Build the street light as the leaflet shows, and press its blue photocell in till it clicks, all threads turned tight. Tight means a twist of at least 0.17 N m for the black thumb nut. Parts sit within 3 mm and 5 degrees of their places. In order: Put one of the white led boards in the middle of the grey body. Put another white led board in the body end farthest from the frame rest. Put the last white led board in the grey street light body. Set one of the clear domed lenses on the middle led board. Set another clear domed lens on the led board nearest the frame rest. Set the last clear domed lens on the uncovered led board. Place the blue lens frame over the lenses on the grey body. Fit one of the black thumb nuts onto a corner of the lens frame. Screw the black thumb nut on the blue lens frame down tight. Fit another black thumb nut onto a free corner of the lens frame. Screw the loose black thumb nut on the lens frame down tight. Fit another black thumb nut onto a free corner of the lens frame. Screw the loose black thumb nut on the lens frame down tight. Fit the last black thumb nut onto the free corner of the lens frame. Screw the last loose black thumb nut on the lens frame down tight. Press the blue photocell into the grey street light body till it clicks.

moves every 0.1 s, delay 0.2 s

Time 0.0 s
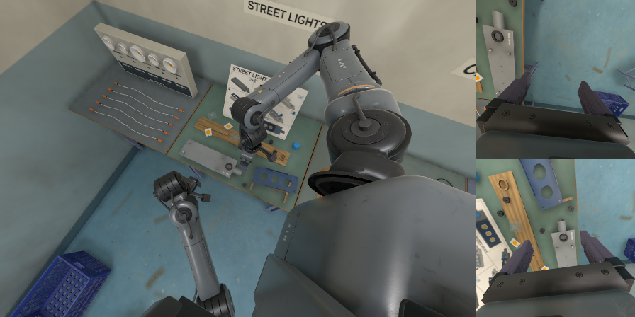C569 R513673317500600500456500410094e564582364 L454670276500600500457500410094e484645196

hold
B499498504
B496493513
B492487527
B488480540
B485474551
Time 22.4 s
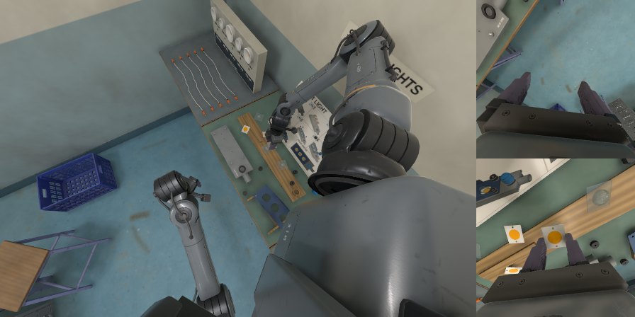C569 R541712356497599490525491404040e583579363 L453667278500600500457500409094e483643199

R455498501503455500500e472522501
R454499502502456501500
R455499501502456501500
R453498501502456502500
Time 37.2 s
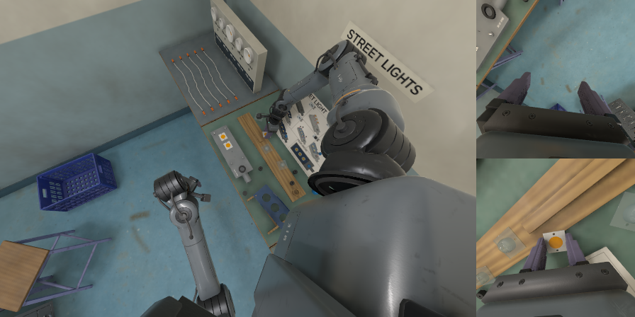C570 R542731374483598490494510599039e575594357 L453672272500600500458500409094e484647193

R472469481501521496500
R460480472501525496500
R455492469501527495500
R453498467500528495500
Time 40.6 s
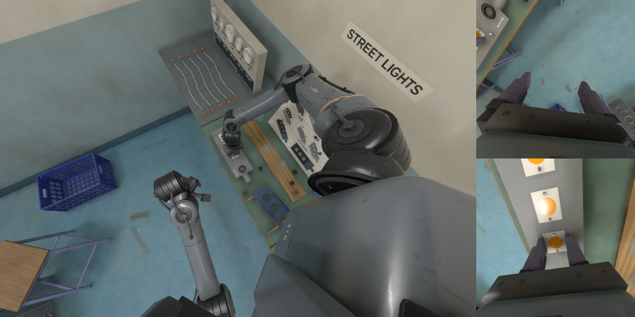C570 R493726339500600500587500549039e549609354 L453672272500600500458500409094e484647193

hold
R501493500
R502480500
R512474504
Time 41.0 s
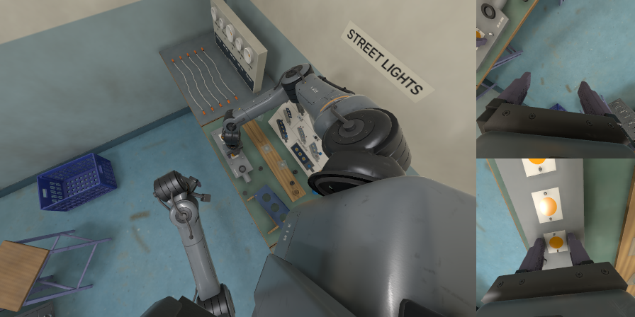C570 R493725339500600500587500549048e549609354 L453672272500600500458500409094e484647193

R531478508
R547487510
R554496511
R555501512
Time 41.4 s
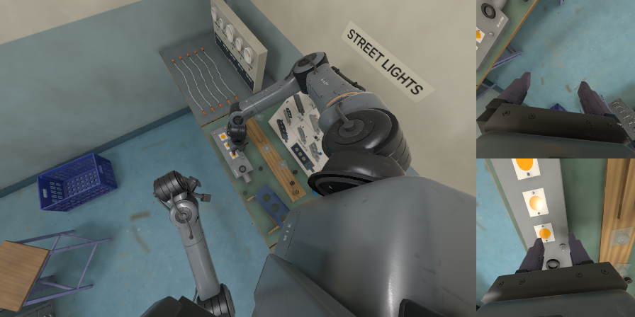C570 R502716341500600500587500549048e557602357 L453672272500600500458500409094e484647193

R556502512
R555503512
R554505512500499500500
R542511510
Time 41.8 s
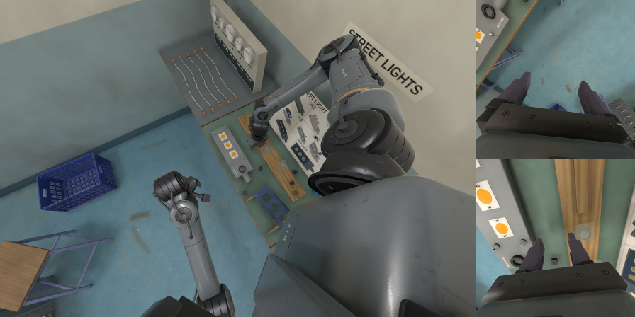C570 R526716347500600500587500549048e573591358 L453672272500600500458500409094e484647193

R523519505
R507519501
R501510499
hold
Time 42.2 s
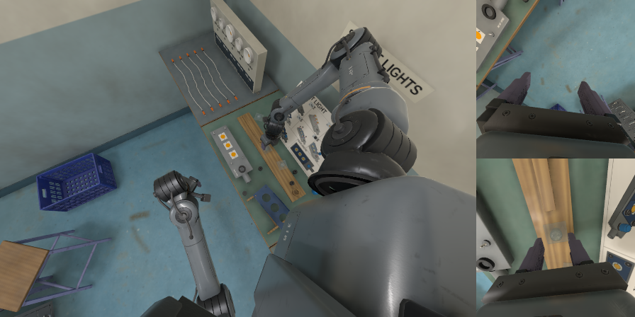C570 R541721350500600500587500550048e579586358 L453672272500600500458500409094e484647193

hold
hold
hold
hold
hold
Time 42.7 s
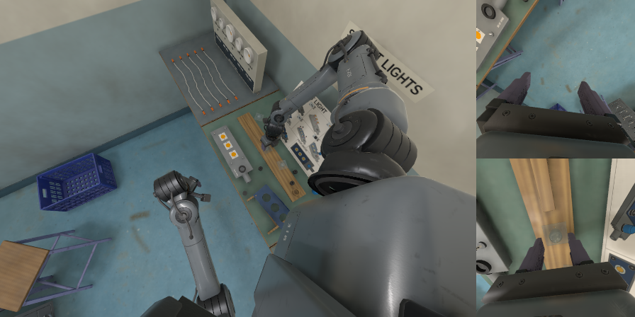C570 R541723350500600500587500550048e579588357 L453672272500600500458500409094e484647193

R500500500500500500514
hold
hold
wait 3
R500504501
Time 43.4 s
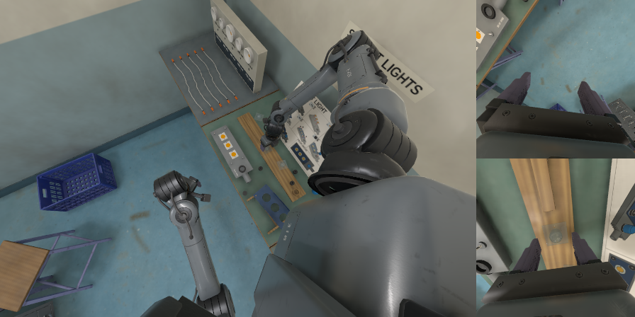C570 R541723350500600500587500550062e579588357 L453672272500600500458500409094e484647193

R500513501
R500517499
R500516499
R500511500
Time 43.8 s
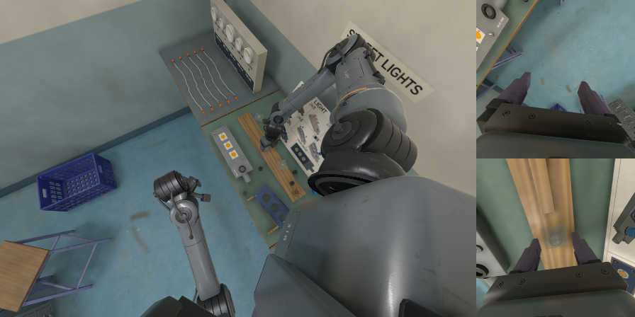C570 R541727350500600500587500550062e578590357 L453672272500600500458500409094e484647193

R500507500
R500504500
R500502500
hold
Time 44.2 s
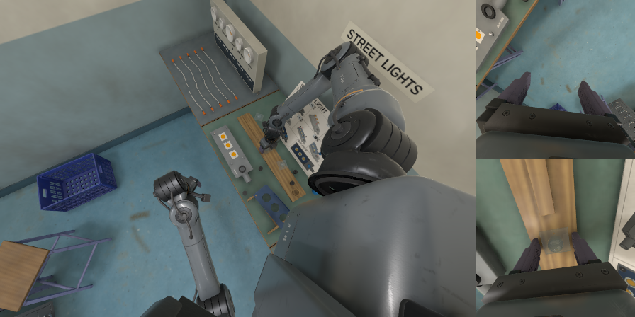C570 R541731350500600500587500550062e576594356 L453672272500600500458500409094e484647193

hold
R500501500500501500486
hold
R500501500500500500500
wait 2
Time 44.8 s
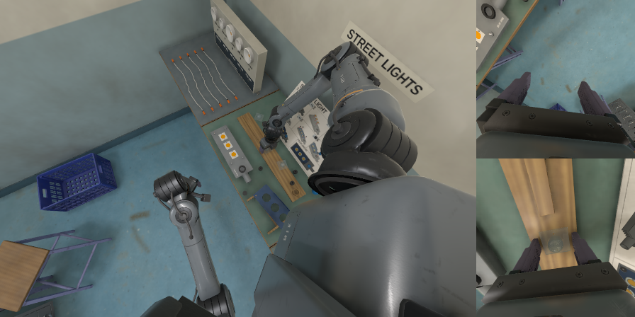C570 R541731350500600500587500549059e576594356 L453672272500600500458500409094e484647193

R500501499500500500495
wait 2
R499489499
R496476500
R483469503
R468471502
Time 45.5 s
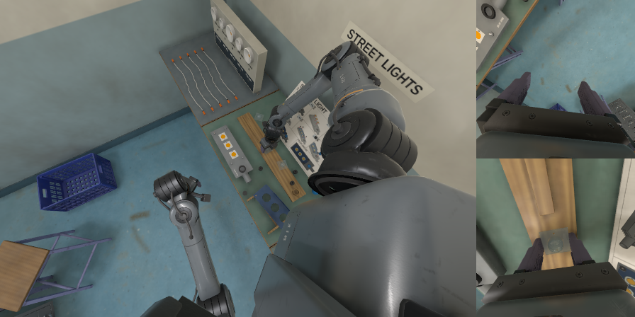C569 R541725356500600500587500549051e577588362 L453667278500600500457500409094e483643199

R455481502
R449492502e475514503
R447497503
R446497504500501500500
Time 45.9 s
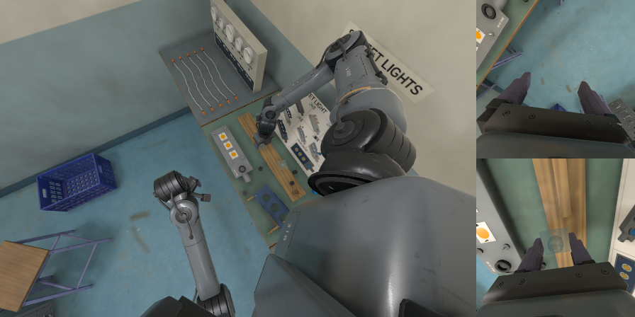C570 R529718351500600500587500549051e576589358 L453672272500600500458500409094e484647193

R447497503
R447498503
R448500503
R452504503
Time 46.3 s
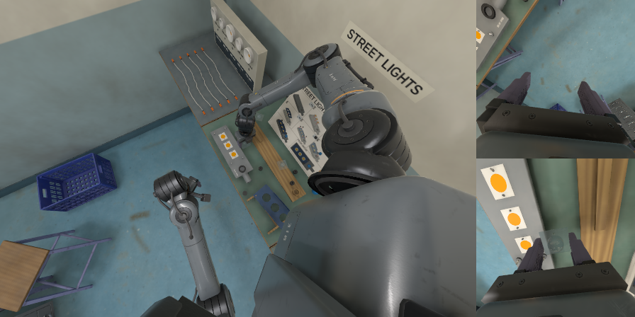C569 R508712358500600500588500548051e561593364 L453667278500600500458500409094e483643199

R469512501
R487518500
R499514500
hold
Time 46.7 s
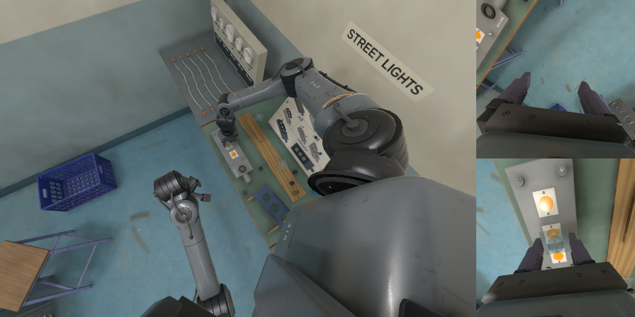C569 R485714359500600500588500548051e546601361 L453667279500600500458500409094e483643199

hold
hold
hold
hold
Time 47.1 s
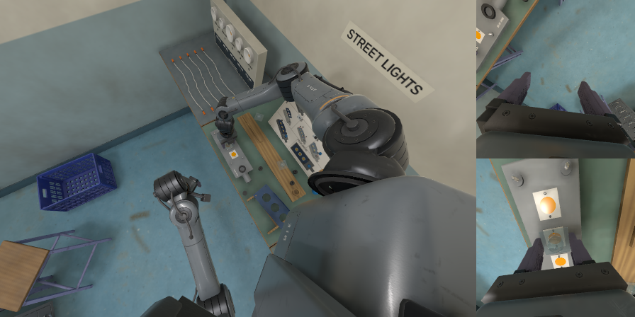C569 R485717359500600500588500548051e544603360 L453667278500600500457500409094e483643199

hold
R500503500
R499505500501501500500
R499505500
R499504500
R500504500
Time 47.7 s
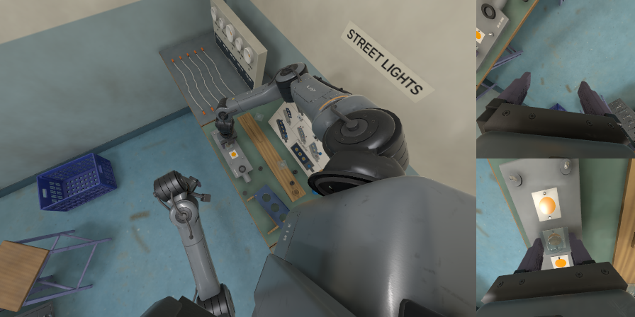C569 R485719359500600501588500547051e544603359 L453667278500600500457500409094e483643199

R500504500
hold
hold
hold
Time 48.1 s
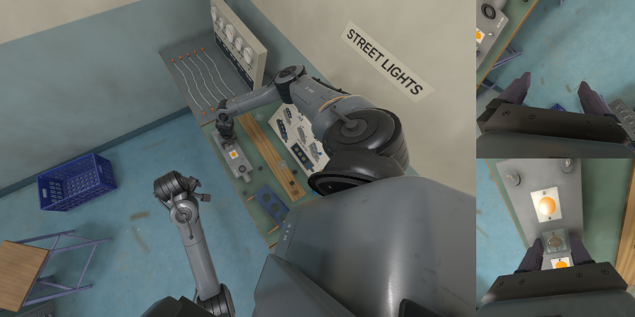C569 R485720359500600501588500548051e543604359 L453667278500600500457500409094e483643199

hold
hold
R500500500500500500510
R500501500500500500509
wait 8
R500493500
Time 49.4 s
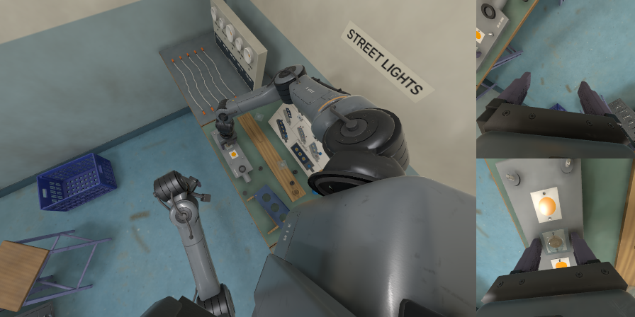C569 R485721359500600501588500547060e543605359 L453667278500600500457500409094e483643199

R501481500
R510474497500502500500
R527477491500503499500
R542486485500503499500
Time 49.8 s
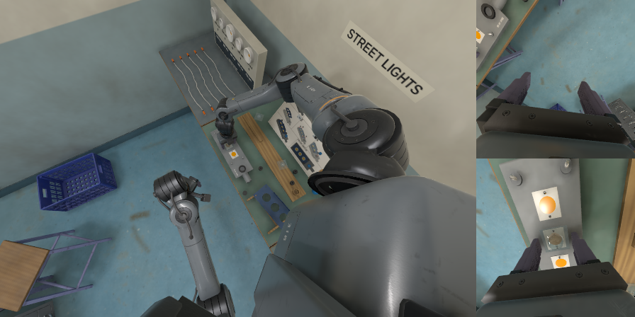C569 R485717359500600501588500547060e544603360 L453667278500600500457500409094e483643199

R549495481499504500500
R551500481499505500500
R551501481500505500500
R551502481500505500500
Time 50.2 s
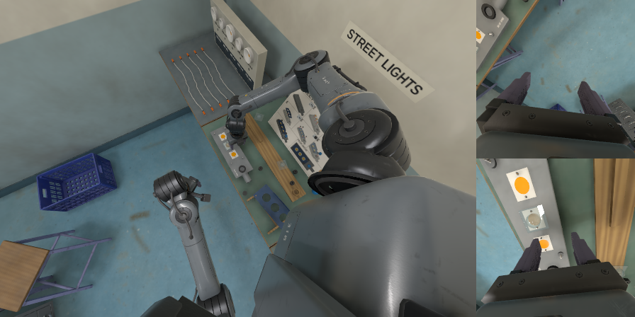C569 R501710353500600501590500543060e559595363 L453667278500600500457500409094e483643199

R551502481499505500500
R551501481499505500500
R551501481500504500500
R551502481500504500500
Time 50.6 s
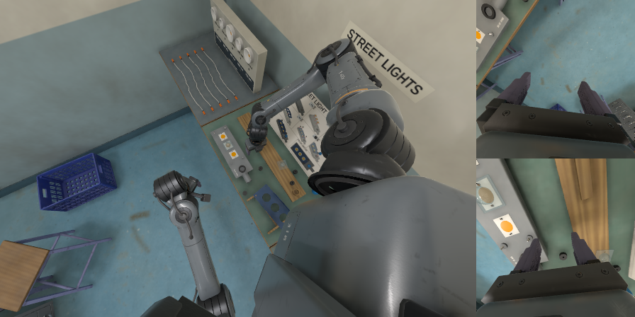C569 R523711345500600500593500535060e573588364 L453667278500600500457500409094e483643199

R551502481500505500500
R550503482500504500500
R548505482500504501500
R537511486500503501500
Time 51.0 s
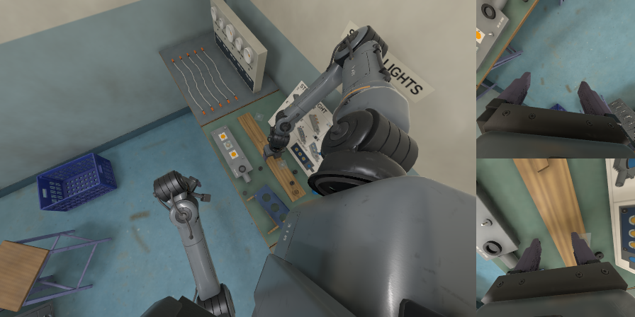C569 R543711338500600500595499530060e582579363 L453667278500600500457500409094e483643199

R520518493500502500500
R506518497
hold
hold
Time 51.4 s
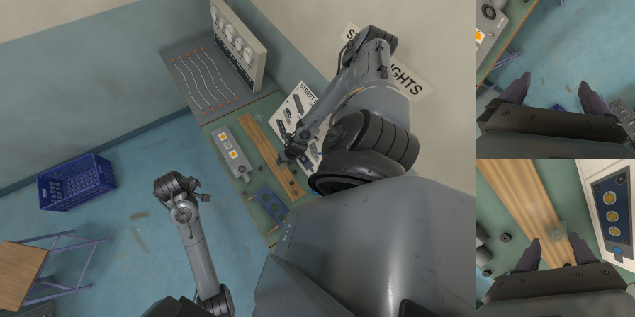C569 R562716331500600500597500524060e585579362 L453667278500600500458500409094e483643199

R500500501
hold
hold
hold
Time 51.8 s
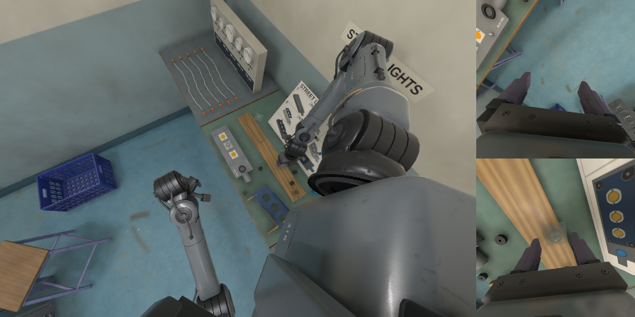C569 R562718331500600500597500524060e585581361 L453667278500600500457500409094e483643199

hold
R499508501499500500503
R499516501e493514499
R499517501
R499514501
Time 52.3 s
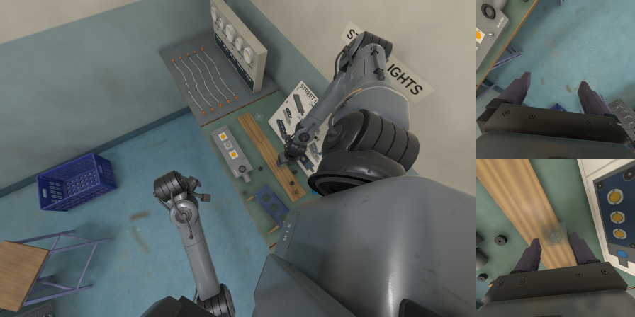C569 R562720331500600500597500524060e585583361 L453667279500600500457500409094e483643199

R501509500500500500503
R500506500
R500503500
hold
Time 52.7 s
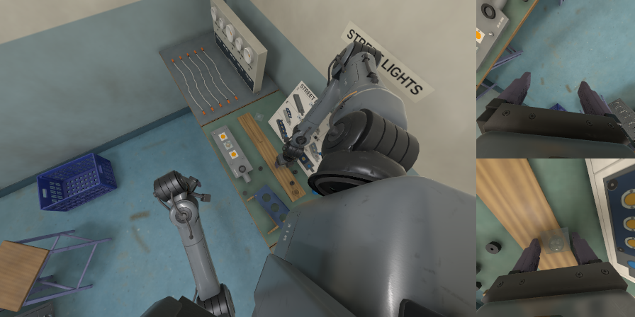C570 R562731325500600499597500524063e583593355 L453672272500600500458500409094e484647193

hold
R500501500500500500485
hold
hold
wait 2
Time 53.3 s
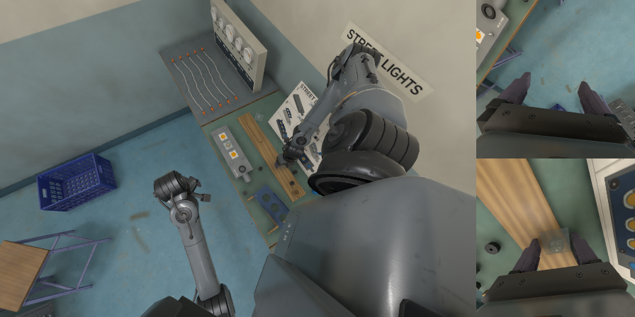C570 R562731325499600499597501525063e583593355 L453672272500600500458500409094e484647193

hold
hold
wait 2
R502501500500500499495
hold
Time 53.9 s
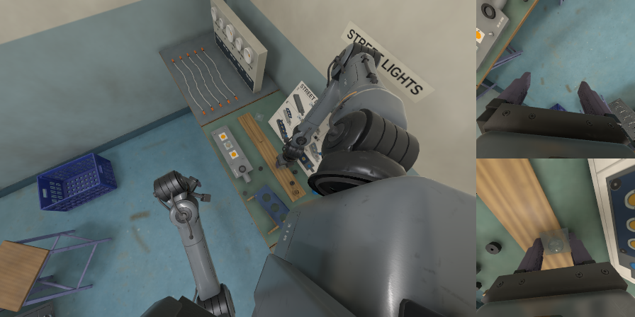C570 R562731325499600499597501525051e583593355 L453672272500600500458500409094e484647193

R501501500
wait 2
R500488500
R497475501500499499500
R482469504500497500500
R466471507500496500500
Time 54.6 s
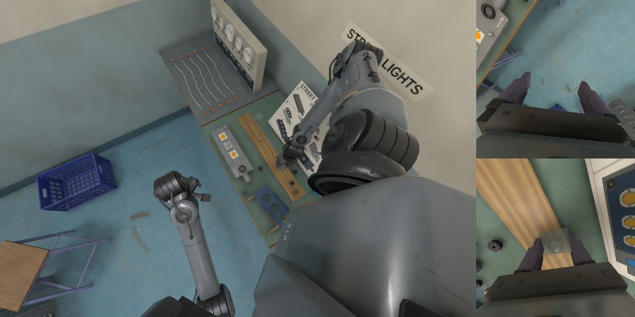C569 R561723331500600499597500525051e583587361 L453667278500600500457500409094e483643199

R454481509500495500500
R449492510500495500500
R446498510500495500500
R445498511500494500500
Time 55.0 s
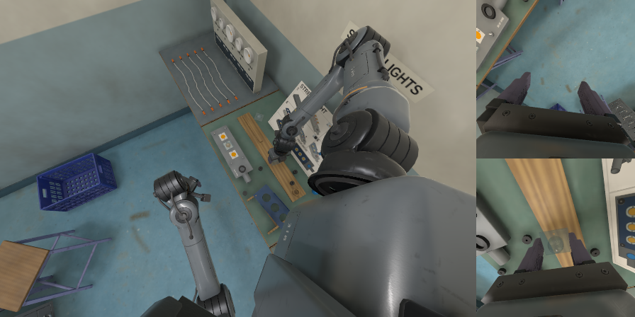C570 R546717328500600500595500531051e583585357 L453672272500600500458500409094e484647193

R445498511500494500500
R446498511500494500500e469520501
R446498510500495500500e466518501
R446498511500495500500
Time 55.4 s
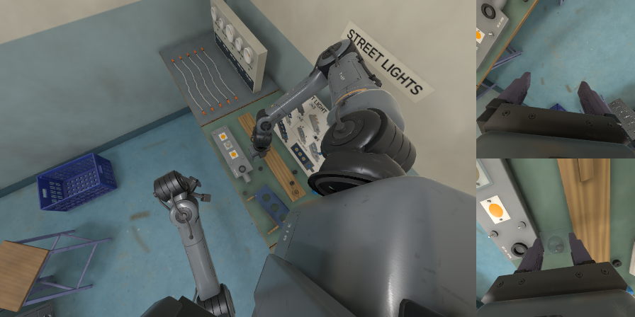C570 R525717333500600499592500538051e573594358 L453672272500600500458500409094e484647193

R447500511500495500500
R452504510500495500500
R468512506
R487519502501498500500
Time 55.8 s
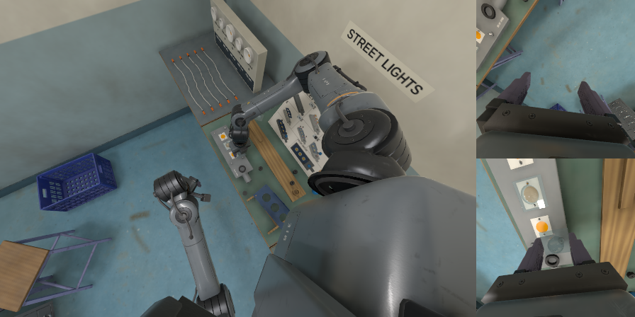C569 R501711343500600499589500545051e558597363 L453667278500600500458500409094e483643199

R498514500
R500505500
hold
hold
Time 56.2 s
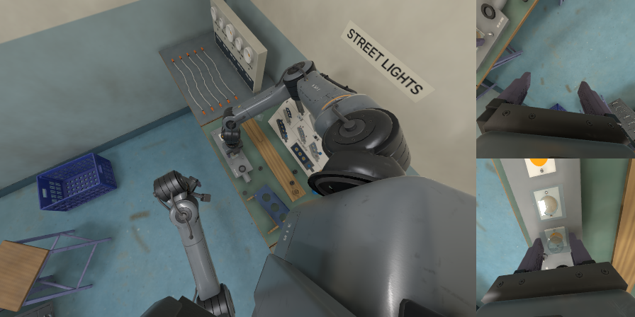C569 R492717345500600500587500549051e550602361 L453667278500600500457500409094e483643199

hold
hold
hold
R501503501499501501500
R501506501
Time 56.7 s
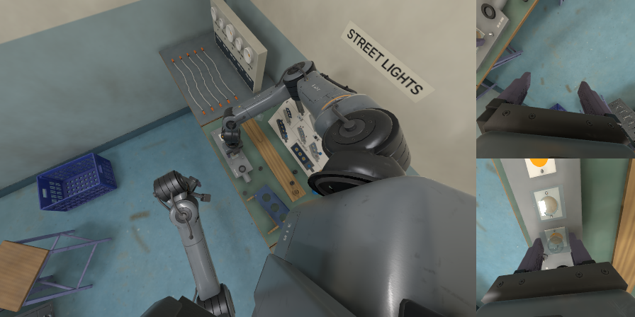C569 R492717345500600500587500549051e550602360 L453667278500600500457500409094e483643199

R501506501
R500505500
R500504500
R500504500
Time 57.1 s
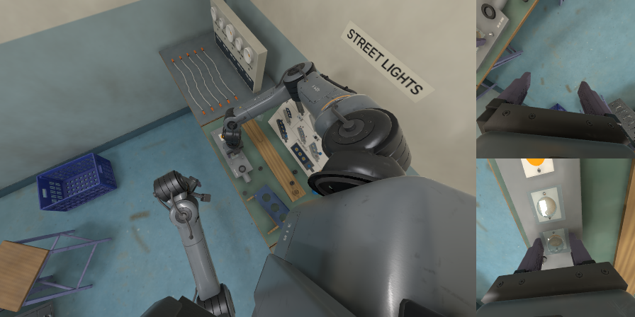C569 R492719345499600499588501548051e550603360 L453667278500600500457500409094e483643199

hold
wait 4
R500501500500500500510
R500501500500500500509
hold
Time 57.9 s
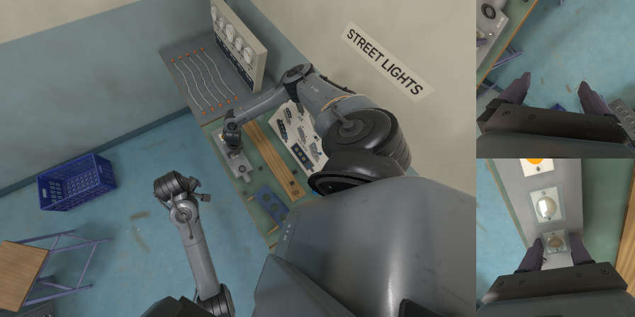C569 R493720345499600499588501548051e550604360 L453667278500600500457500409094e483643199

hold
hold
hold
R500494500
R500482500500499500500
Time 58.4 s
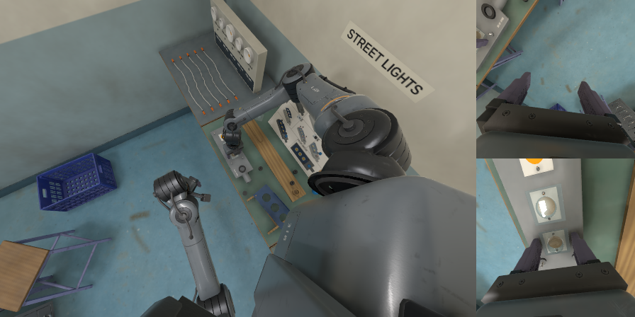C569 R493721345499600499588501548060e550604360 L453667278500600500457500409094e483643199

R505475509500496500500
R514477523500492500500
R523485535500490500500
R526495542500488500500
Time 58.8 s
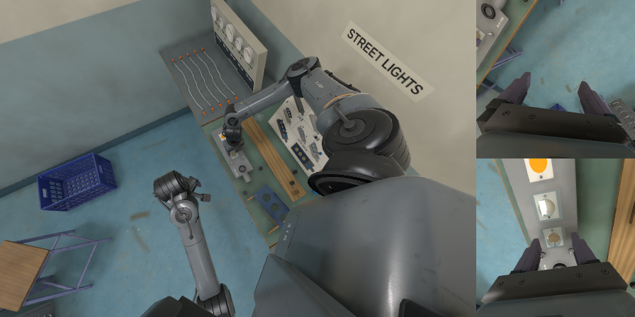C569 R494713348499600499586501552060e552600362 L453667278500600500457500409094e483643199

R527501544500487500500
R528503544500486500500
R529503544500486500500
R528502544500486500500
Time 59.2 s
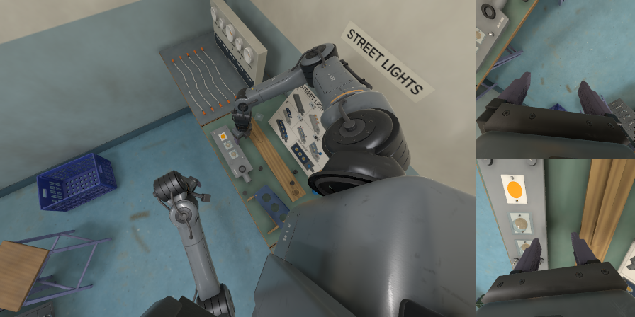C569 R504711364499600499576501565060e561592365 L453667278500600500457500409094e483643199

R528502544500486500500
R528503544501486500500
R528503544501486500500
R528502544500486500500
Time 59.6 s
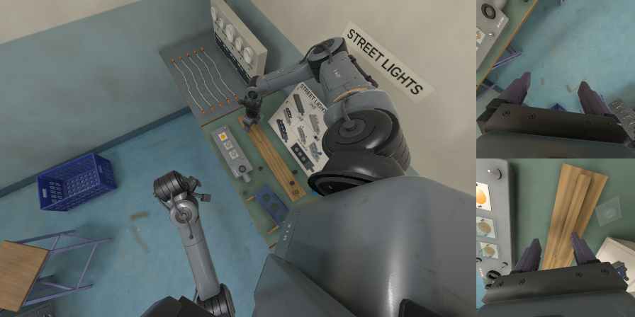C569 R518712386500600499559501581060e565588365 L453667278500600500457500409094e483643199

R527504544500487500500
R525508541501489500500
R519513531501491500500
R510518516501494500500
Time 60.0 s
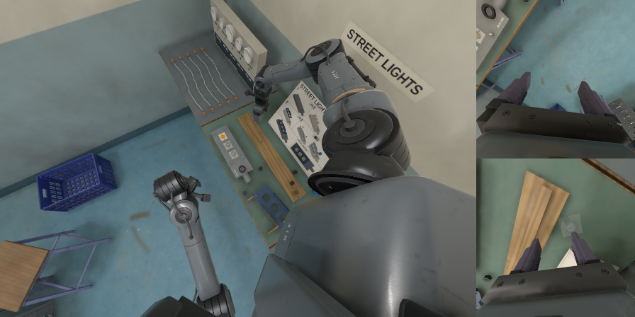C569 R531714405500600499541501591060e564589365 L453667279500600500457500409094e483643199

R503517505
R500509500500499499500
R501502500
hold
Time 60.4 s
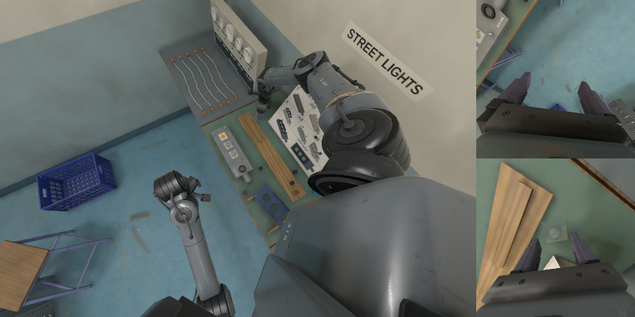C569 R534720411500600500534500594060e558597363 L453667278500600500458500409094e483643199

hold
hold
hold
hold
R500508500501500501503
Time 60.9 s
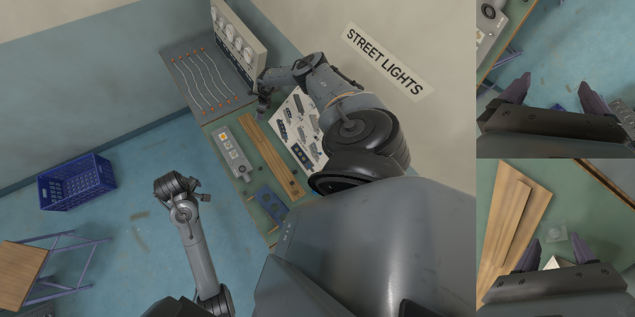C569 R535720411500600500534500594060e557597363 L453667278500600500457500409094e483643199

R500517500
R499518499500501500500
R498514500
R500509501500500500500
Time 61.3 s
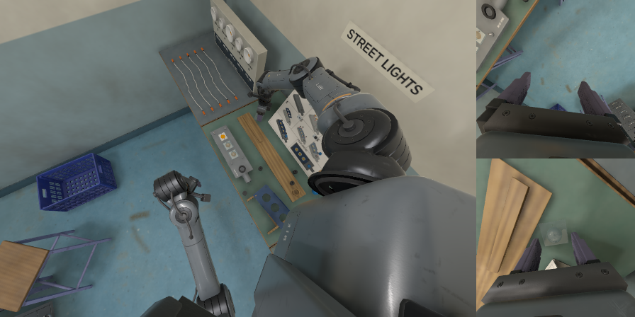C569 R535725411500600500534500594061e555601361 L453667278500600500457500409094e483643199

R501506500
hold
hold
hold
